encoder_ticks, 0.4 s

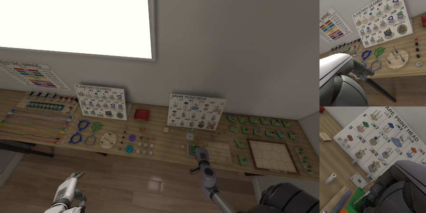R joints -41 4 95 -70 -28 86, 235 -339 86, 16 -22 -96, 86 -45 25, 5, tips 15 36 124, 21 58 125, 5 56 125, -12 43 56, -28 40 51. L joints -19 19 133 11 -76 14, 369 320 271, 0 0 -100, -100 0 0, 96, tips 15 12 123, 26 -105 124, 5 -106 125, -16 -106 122, -40 -102 103. Torso joints 762. Base. Head -28 58. Camera 221 -32 961, 47 -25 -85, -47 -88 0
1584,2088,3132,1248,1728,3031,5,15,36,124,21,58,125,5,56,125,-12,43,56,-28,40,51,1831,2267,3566,2173,1182,2202,96,15,12,123,26,-105,124,5,-106,125,-16,-106,122,-40,-102,103,762,0,0,2048,1730,2708

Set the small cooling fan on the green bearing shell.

1587,2085,3125,1237,1731,3041,0,16,49,120,21,52,123,5,50,123,-12,43,56,-27,40,51,1831,2268,3566,2173,1182,2202,96,15,12,123,26,-105,124,5,-106,125,-16,-106,122,-40,-102,103,762,0,0,2048,1730,2708
